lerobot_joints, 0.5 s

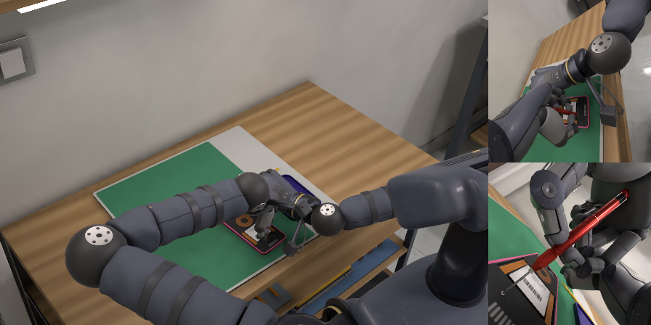R joints 69 24 -96 102 -25 -50 84, 608 68 836, 73 24 -64, 46 51 73, 0, tips 35 65 102, 20 42 63, 5 40 64, -10 38 59, -22 37 55. L joints 101 44 -105 121 68 -55 46, 476 80 851, -3 5 -100, -77 64 6, 0, tips 20 -34 106, 21 -53 108, 6 -45 62, -10 -43 56, -22 -42 51. Torso joints 564. Base. Camera -283 470 1796, 69 -31 -66, -39 -92 2
{"right_j1.pos": 68.8, "right_j2.pos": 24.1, "right_j3.pos": -96.2, "right_j4.pos": 101.8, "right_j5.pos": -25.3, "right_j6.pos": -50.4, "right_j7.pos": 84.4, "right_grip.pos": 0, "right_thumb_x.pos": 34.6, "right_thumb_y.pos": 65.0, "right_thumb_z.pos": 102.2, "right_index_x.pos": 20.1, "right_index_y.pos": 42.3, "right_index_z.pos": 63.3, "right_middle_x.pos": 5.4, "right_middle_y.pos": 40.3, "right_middle_z.pos": 64.3, "right_ring_x.pos": -9.7, "right_ring_y.pos": 38.0, "right_ring_z.pos": 58.8, "right_little_x.pos": -22.0, "right_little_y.pos": 37.3, "right_little_z.pos": 54.5, "left_j1.pos": 100.7, "left_j2.pos": 43.9, "left_j3.pos": -104.8, "left_j4.pos": 121.1, "left_j5.pos": 68.1, "left_j6.pos": -54.6, "left_j7.pos": 45.9, "left_grip.pos": 0, "left_thumb_x.pos": 19.9, "left_thumb_y.pos": -33.8, "left_thumb_z.pos": 106.5, "left_index_x.pos": 20.8, "left_index_y.pos": -53.2, "left_index_z.pos": 107.8, "left_middle_x.pos": 6.3, "left_middle_y.pos": -44.8, "left_middle_z.pos": 62.3, "left_ring_x.pos": -9.8, "left_ring_y.pos": -43.0, "left_ring_z.pos": 56.3, "left_little_x.pos": -21.6, "left_little_y.pos": -41.5, "left_little_z.pos": 50.7, "t1.pos": 563.7, "forward.pos": 0.0, "left.pos": 0.0, "turn_left.pos": 0.0}

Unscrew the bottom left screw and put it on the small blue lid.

{"right_j1.pos": 68.8, "right_j2.pos": 24.1, "right_j3.pos": -96.2, "right_j4.pos": 101.7, "right_j5.pos": -25.3, "right_j6.pos": -50.4, "right_j7.pos": 84.4, "right_grip.pos": 0, "right_thumb_x.pos": 34.5, "right_thumb_y.pos": 65.2, "right_thumb_z.pos": 102.2, "right_index_x.pos": 20.2, "right_index_y.pos": 41.8, "right_index_z.pos": 64.0, "right_middle_x.pos": 5.4, "right_middle_y.pos": 40.0, "right_middle_z.pos": 64.2, "right_ring_x.pos": -9.7, "right_ring_y.pos": 38.0, "right_ring_z.pos": 58.7, "right_little_x.pos": -21.7, "right_little_y.pos": 37.4, "right_little_z.pos": 54.7, "left_j1.pos": 100.2, "left_j2.pos": 42.4, "left_j3.pos": -104.2, "left_j4.pos": 122.8, "left_j5.pos": 62.7, "left_j6.pos": -60.9, "left_j7.pos": 59.5, "left_grip.pos": 0, "left_thumb_x.pos": 19.0, "left_thumb_y.pos": -39.8, "left_thumb_z.pos": 103.5, "left_index_x.pos": 20.3, "left_index_y.pos": -47.3, "left_index_z.pos": 104.2, "left_middle_x.pos": 6.6, "left_middle_y.pos": -45.0, "left_middle_z.pos": 62.8, "left_ring_x.pos": -9.9, "left_ring_y.pos": -43.0, "left_ring_z.pos": 56.6, "left_little_x.pos": -21.7, "left_little_y.pos": -41.6, "left_little_z.pos": 51.7, "t1.pos": 563.5, "forward.pos": 0.0, "left.pos": 0.0, "turn_left.pos": 0.0}
